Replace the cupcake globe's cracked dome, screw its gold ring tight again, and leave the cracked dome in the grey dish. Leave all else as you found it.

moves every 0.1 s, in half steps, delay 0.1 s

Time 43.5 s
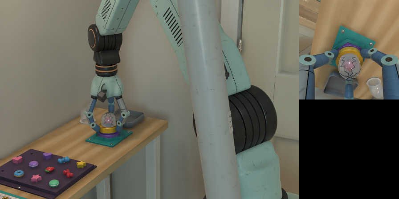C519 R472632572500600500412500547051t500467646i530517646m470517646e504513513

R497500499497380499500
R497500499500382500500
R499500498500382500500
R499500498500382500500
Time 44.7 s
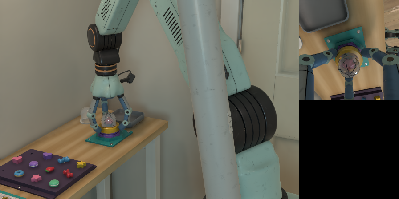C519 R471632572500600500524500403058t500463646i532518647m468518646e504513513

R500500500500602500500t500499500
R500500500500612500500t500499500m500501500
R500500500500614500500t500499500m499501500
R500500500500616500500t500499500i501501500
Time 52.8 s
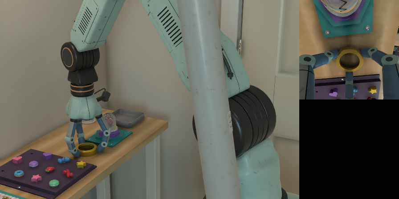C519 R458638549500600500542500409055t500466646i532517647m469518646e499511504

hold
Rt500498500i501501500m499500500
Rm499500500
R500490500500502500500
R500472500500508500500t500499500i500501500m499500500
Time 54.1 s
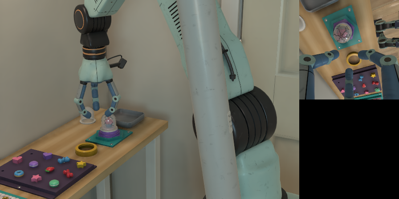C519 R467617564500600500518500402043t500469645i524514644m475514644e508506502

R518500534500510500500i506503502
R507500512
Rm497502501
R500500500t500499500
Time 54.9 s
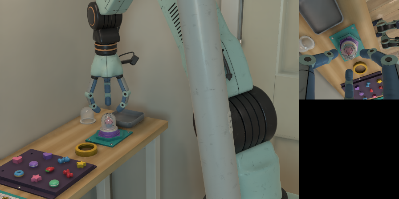C519 R472618572499600500510500400049t500467646i528516646m472516646e508508507

R498536501t500498501i502501501m498501501
R500536500500500500500
R502530499
R500522500t500505500i496498500m504498500
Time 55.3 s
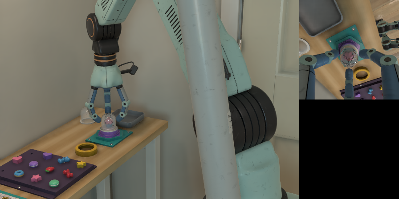C519 R472626572500600500510500400049t500467647i528516646m472516646e506511510

R500516500t500505500i496498500m508495500
R500510500t500505500i496498500m504498500
R500504500t500505500i496498500m504498500
Rt500501500i499500500m501500500
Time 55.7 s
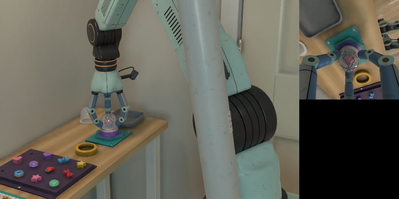C519 R471629572500600500510500400040t500472647i525514647m476514647e505512511

Rt500504498i495497498m506496498
Rt500508497i490494496m512493495
R500496500500502500500t500511496i486492494m515491493
R500486500500506500500m514492494
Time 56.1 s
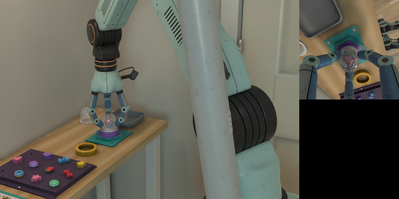C519 R471629572500600500510500400037t500474646i524514646m478513646e505512511

R500470500500510500500
R501456502500512500500
R504452514500514500500
R509458533500514500500
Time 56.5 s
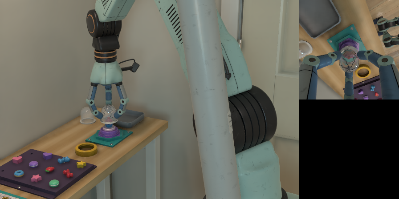C519 R472621573500600500502500400036t500474646i523514646m478512646e507510509

R517474556500514500500
R524490579500514500500
R526500589500514500500
R528508588500514500500
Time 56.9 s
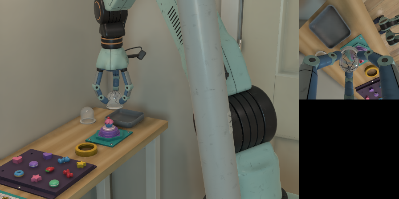C519 R476616586500600500491500400036t500474646i523514646m478512646e508512514

R523522575502514499500
R516544554502516499500
R509552531502514499500
R504544514500510500500
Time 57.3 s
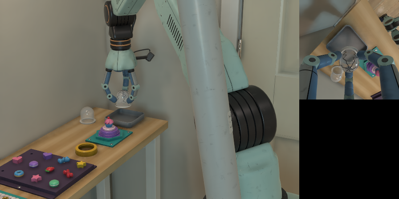C519 R480623601500600500480500402036t500474646i523514646m478512646e508521526

R502530504501506502500
R500512500503504501500
hold
hold
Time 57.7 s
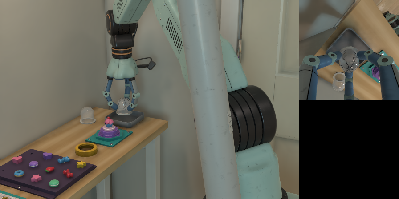C519 R481628602500600500475500403036t500474646i523514646m478512646e507525529

hold
R500510500
R502520499
R502524499
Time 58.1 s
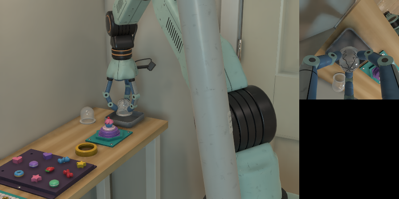C519 R481630602500600500475500403036t500474646i523514646m478512646e507525529

R501522502
R501518502
R500512500
hold
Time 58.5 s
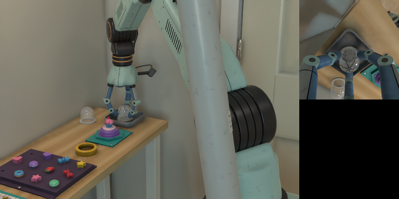C519 R481634602500600500475500403036t500474646i523514646m478512646e507527530

R500502500
hold
Ri488492495m514494494
Rt500508497i491494496m511495496
Rt500503499i497498499m504498499
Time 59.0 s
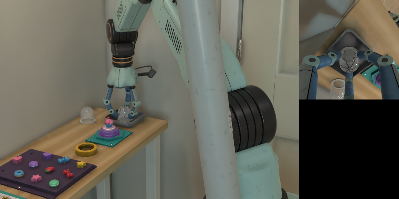C519 R481635602500600500475500403036t500474646i523513646m478513646e506527531

Rt500499500i501501500m499500500
Rt500497500i502502500m497501500
Rt500497500i502502500m497501500
Ri502501500
Rt500498500i501500500m498501500
Rm498501500
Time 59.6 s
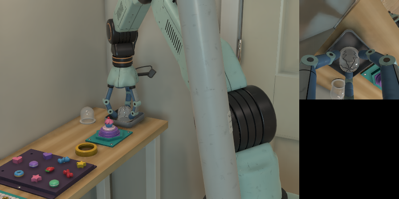C519 R481635602500600500475500403044t500470646i526516646m474514646e506527531

R500498500500498500500t500496500i503502500m496503500
R500484500500494500500
R497464499500490500500
R491448499501486502500
R477444501502484504500
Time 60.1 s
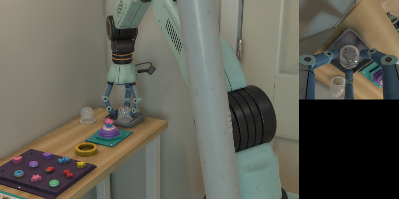C519 R481631602500600500479500402052t500466646i529517646m471517647e507525529

R446462501502482504500
R416480500503482503500
R401496502503482503500
R405502501502482504500
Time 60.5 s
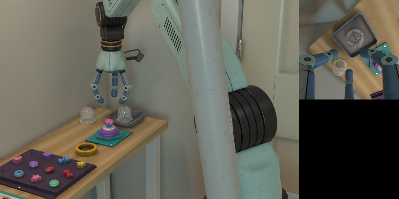C519 R469622602497600502492502400052t500466646i529517646m470517647e504525527

R426506500502484504500
R455508501502488504500
R477506501
hold
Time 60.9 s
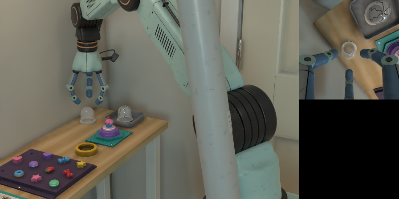C519 R453623602495600503504503400052t500466646i529517646m470517647e497531529

hold
hold
R502512499t500502499i498498499m503498499
R502526499t500506499i493496498m507496498
